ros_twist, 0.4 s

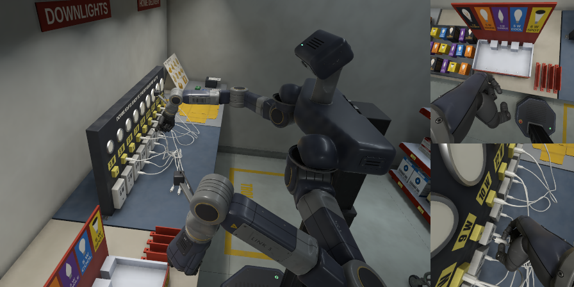R 672 -393 174, 45 47 -76, 0 -85 -53, 1, tips 17 35 106, 18 56 108, 7 45 62, -10 44 56, -22 42 51. L 355 384 301, -27 -51 -82, -69 -49 53, 11, tips 18 -29 106, 18 -66 107, 6 -44 74, -10 -40 66, -21 -39 60. Base. Camera 312 802 850, 4 -86 -50, -99 -9 8

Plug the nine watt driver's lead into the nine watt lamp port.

right_twist: {linear: {x: 0.057, y: -0.006, z: 0.001}, angular: {x: 0.01, y: 0.03, z: 0.03}}
right_gripper: {position: 0.000}
right_thumb: {thumb_x: 0.000, thumb_y: 0.000, thumb_z: 0.000}
right_index: {index_x: 0.000, index_y: 0.000, index_z: 0.000}
right_middle: {middle_x: 0.000, middle_y: 0.000, middle_z: 0.000}
right_ring: {ring_x: 0.000, ring_y: 0.000, ring_z: 0.000}
right_little: {little_x: 0.000, little_y: 0.000, little_z: 0.000}
left_twist: {linear: {x: 0.000, y: 0.000, z: 0.000}, angular: {x: 0.00, y: 0.00, z: 0.00}}
left_gripper: {position: 0.011}
left_thumb: {thumb_x: 0.000, thumb_y: 0.000, thumb_z: 0.000}
left_index: {index_x: 0.000, index_y: 0.000, index_z: 0.000}
left_middle: {middle_x: 0.000, middle_y: 0.000, middle_z: 0.000}
left_ring: {ring_x: 0.000, ring_y: 0.000, ring_z: 0.000}
left_little: {little_x: 0.000, little_y: 0.000, little_z: 0.000}
cmd_vel: {linear: {x: 0.000, y: 0.000}, angular: {z: 0.000}}
